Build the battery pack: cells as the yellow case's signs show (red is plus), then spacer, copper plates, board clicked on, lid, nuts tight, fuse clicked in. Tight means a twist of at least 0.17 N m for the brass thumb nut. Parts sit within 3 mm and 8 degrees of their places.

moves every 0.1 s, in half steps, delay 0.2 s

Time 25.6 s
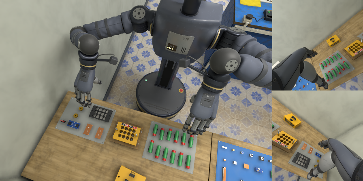C564 R450648316500600500467500406096t515488623i521606624m504606625r487607622l472604602e422641398 L547630287500600500533500594096t515512623i521394624m504394625r487393622l472396602e633604302

hold
R500498500 L500498500
R500490500e500490500 L500490500e500490500
R500480500e500480500 L500480500e500480500
R500470500e500470500 L500470502e500470500
R500462502e500464500 L500462502e500464500
R500454502e500458498 L500454500e500458500
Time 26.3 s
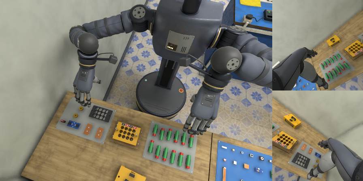C564 R450645316500600500467500406096t515488623i521606624m504606625r487607622l472604602e422638398 L546628287500600500533500594096t515512623i521394624m504394625r487393622l472396602e633600302

R502450500e501456496 L500450500e498456500
R500452500e501456496 L500452500e500456500
R500456500e500458500 L500456500e500456500
R500456500e500456500 L500456500e500456500
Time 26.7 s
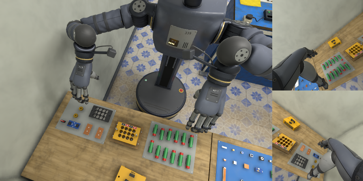C564 R450635316500600500467500406096t515488623i521606624m504606625r487607622l472604602e422628397 L546618287500600500533500594096t515512623i521394624m504394625r487393622l472396602e632591302

R500456500e500456500 L500456500e500456500
R500456500e500456500 L500456500e500456500
R500456500e500456500 L500456500e500456500
R500458500e500456500 L500458500e500458500
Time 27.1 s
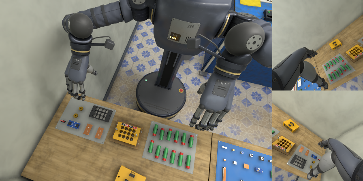C564 R450624316500600500467500406096t515488623i521606624m504606625r487607622l472604602e422619397 L546607287500600500533500594096t515512623i521394624m504394625r487393622l472396602e632581302

R502460500e500460502 L500460502e502460500
R500458500e500458500 L500458502e502458500
R500456500e500456500 L502456500e500456500
R500454502e500454500 L502454500e500456500
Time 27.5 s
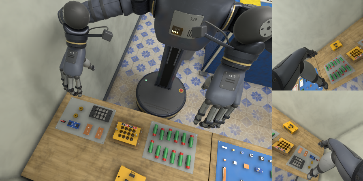C564 R450616316500600500467500406096t515488623i521606624m504606625r487607622l472604602e422610397 L546599287500600500533500594096t515512623i521394624m504394625r487393622l472396602e632572302

R500454502e500456500 L500454500e500456500
R500458500e500458502 L500460500e500458500
R500458500e500456500 L500458500e500456500
R500458500e500456500 L500458500e500456500
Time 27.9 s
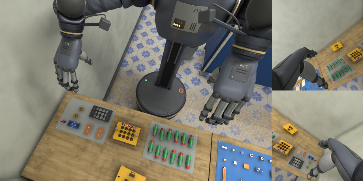C564 R450607317500600500467500406096t515488623i521606624m504606625r487607622l472604602e422601397 L547589287500600500533500594096t515512623i521394624m504394625r487393622l472396602e632563302

R500456500e500456500 L500456500e500456500
R500456500e500456500 L500456500e500456500
R500456500e500456500 L500456500e500456500
R502456500e500456500 L500456502e500456500
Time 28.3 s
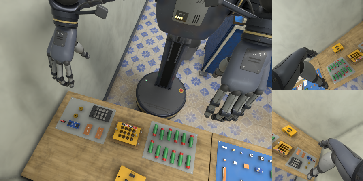C564 R450598316500600500467500406096t515488623i521606624m504606625r487607622l472604602e422591397 L547580287500600500533500594096t515512623i521394624m504394625r487393622l472396602e632554302

R500458500e500456502 L500458502e500458500
R500464502e499460504 L500462500e502460500
R500472502e499464506 L500472500e502464500
R500480500e501476504 L500482500e502476500
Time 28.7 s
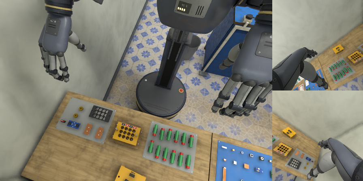C564 R450589316500600500467500406096t515488623i521606624m504606625r487607622l472604602e422582398 L546571287500600500533500594096t515512623i521394624m504394625r487393622l472396602e632544302

Re500490500 L502492500
hold
L500498500
hold
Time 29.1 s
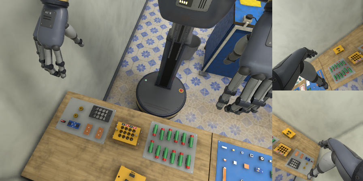C564 R450586317500600500467500406096t515488623i521606624m504606625r487607622l472604602e422579398 L547568287500600500533500594096t515512623i521394624m504394625r487393622l472396602e633542302

hold
hold
R502500500
R506504497500500498500
R509514494501500496500
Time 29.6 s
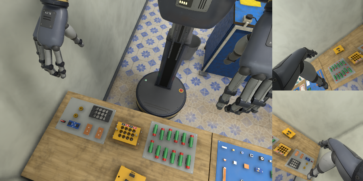C564 R450585316500600500467500406096t515488623i521606624m504606625r487607622l472604602e422579398 L547568287500600500533500594096t515512623i521394624m504394625r487393622l472396602e633542302

R513522493503500493500
R519532490502500491500e506524491
R524540489502500489500e510534488
R528548488504502487500e512540488
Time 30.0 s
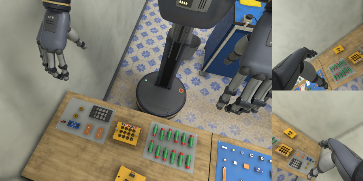C564 R452589315504600501467502406096t515488623i521606624m504606625r487607622l472604602e423582397 L547568287500600500533500594096t515512623i521394624m504394625r487393622l472396602e633541302

R532554488503502485500e512540490
R539562489505504483500e516550489
R543570492506504478500e521558492
R548576495506506477500e524564497
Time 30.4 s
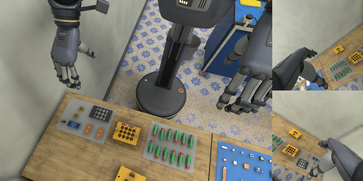C564 R459600313514599503467508406096t515488623i521606624m504606625r487607622l472604602e425591395 L547568287500600500533500594096t515512623i521394624m504394625r487393622l472396602e633541302

R553582498507508474500e529568501
R556584504509510472500e534574508
R557588509510512469500e539576515
R560590515510514469500e543578524
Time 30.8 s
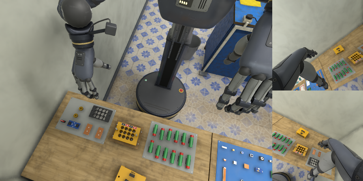C564 R470616312532595507464519409096t515488623i521606624m504606625r487607622l472604602e432606395 L547568287500600500533500594096t515512623i521394624m504394625r487393622l472396602e633541302

R563590521512516467500e549580531
R562590527514520467500e555580540
R561590533516524466500e560576550
R559590540516526466500e565570561
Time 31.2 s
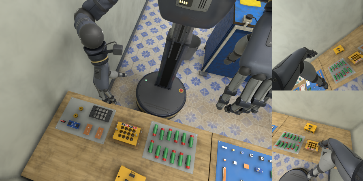C564 R484635315554583510461536415096t515488623i521606624m504606625r487607622l472604602e442622401 L547568287500600500533500594096t515512623i521394624m504394625r487393622l472396602e633541302

R558588546518528466500e570564568
R555584553520530468500e573558574
R552580557523532469500e576548579
R549578562523534471500e577538583
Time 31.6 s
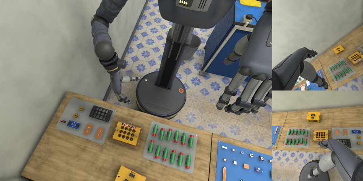C564 R497653324575566507457556429096t515488623i521606624m504606625r487607622l472604602e457636415 L547568287500600500533500594096t515512623i521394624m504394625r487393622l472396602e633541302

R543574567523534473500e578526587
R538568572526534475500e578516587
R535564575526536479500e577506585
R533560575527536481500e577498583
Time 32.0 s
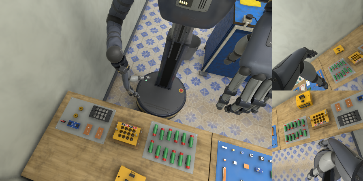C564 R508669337588548496456576451096t515488623i521606624m504606625r487607622l472604602e473642433 L547568287500600500533500594096t515512623i521394624m504394625r487393622l472396602e633541302

R529556576527534483500e572488578
R525550577526532485500e567482573
R521546575524530489500e564478569
R518540574525528491500e559474562
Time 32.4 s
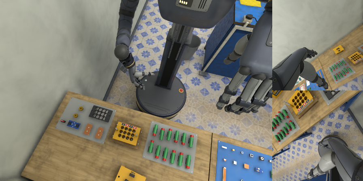C564 R514681352591537481459589479096t515488623i521606624m504606625r487607622l472604602e489640450 L547568287500600500533500594096t515512623i521394624m504394625r487393622l472396602e633541302

R517534570523526492500e553470553
R514530564521524492500e546470548
R511524559519520494500e540472541
R508520551516518497500e535476532
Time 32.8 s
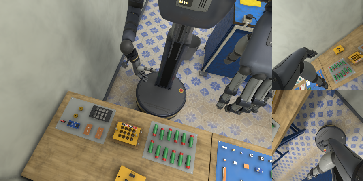C564 R518689367588535468464593502096t515488623i521606624m504606625r487607622l472604602e501634462 L547568287500600500533500594096t515512623i521394624m504394625r487393622l472396602e633541302

R508514543514514497500e528478527
R506510533510510498500e520482519
R505506524508506498500
R502504512
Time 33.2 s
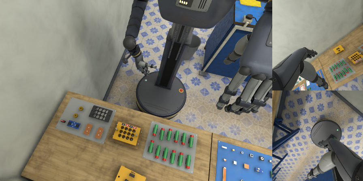C564 R520693378585537461468593518096t515488623i521606624m504606625r487607622l472604602e507629468 L547568287500600500533500594096t515512623i521394624m504394625r487393622l472396602e633541302

R501502504
hold
hold
hold
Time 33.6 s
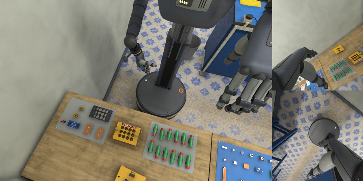C564 R520694380584537461469593520096t515488623i521606624m504606625r487607622l472604602e507629469 L547568287500600500533500594096t515512623i521394624m504394625r487393622l472396602e633541302

hold
L498500500
L494504503502502502500
L493506503503504504500e497516494
L489508506503504504500e494522491
L487510509505506505500e492522491
L483514509505506505500e492526489
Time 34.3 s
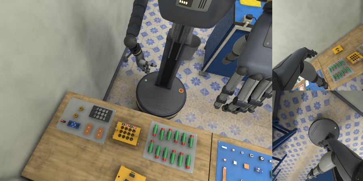C564 R520694380584537461469593520096t515488623i521606624m504606625r487607622l472604602e507629469 L545569287498600501534499594096t515512623i521394624m504394625r487393622l472396602e632544301

L482516512507508507500e490536488
L480516512508508509500e491540487
L480518512508508511500e490546488
L478518514510508512500e490552488
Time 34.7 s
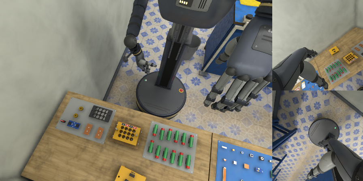C564 R520694380584537461469593520096t515488623i521606624m504606625r487607622l472604602e507629469 L542572290494600506539496592096t515512623i521394624m504394625r487393622l472396602e630551299

L479520516513510514500e488556490
L480520514513508514500e490560492
L480520514513508516500e488568492
L482520514514506518500e487578496
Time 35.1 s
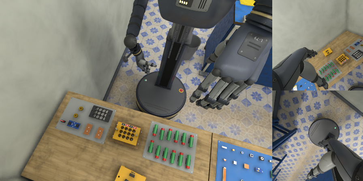C564 R520694380584537461469593520096t515488623i521606624m504606625r487607622l472604602e507629469 L537576293486598515546493589096t515512623i521394624m504394625r487393622l472396602e628562296

L486520511516504519500e492578502
L489522508516504521500e493582507
L493522505518502521500e494586511
L498524500519498523500e497590519
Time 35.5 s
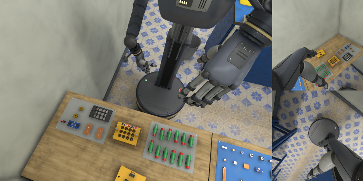C564 R520694380584537461469593520096t515488623i521606624m504606625r487607622l472604602e507629469 L533580296474593526550490586096t515512623i521394624m504394625r487393622l472396602e626579297

L503524495519496523500e497590525
L509526492521494523500e500592533
L514532489521490523500e502594540
L521536484521486523500e505594548
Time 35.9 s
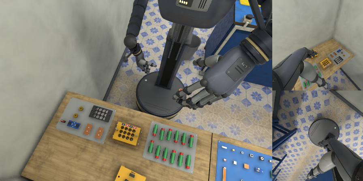C564 R520694380584537461469593520096t515488623i521606624m504606625r487607622l472604602e507629469 L532584296459583538551487585096t515512623i521394624m504394625r487393622l472396602e625598302

L531542480523484522500e507592556
L538546476522482520500e510588563
L546552475522478518500e512582571
L554560475521474516500e515578579
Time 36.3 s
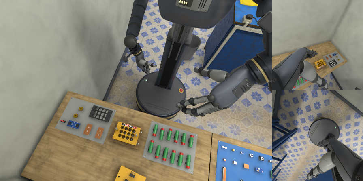C564 R520694380584537461469593520096t515488623i521606624m504606625r487607622l472604602e507629469 L537592293442568545545481587096t515512623i521394624m504394625r487393622l472396602e627618313

L565568477521472512500e519572586
L574574480520470510500e520564592
L580580483522468508500e522556595
L588584489521466504500e523548599
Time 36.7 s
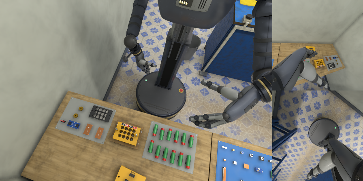C564 R520694380584537461469593520096t515488623i521606624m504606625r487607622l472604602e507629469 L551606287425552540528470591096t515512623i521394624m504394625r487393622l472396602e630633332

L595588496520466500500e523540601
L603590505520466496500e524530603
L609588514519466494500e524522605
L612586523519466492500e526512605
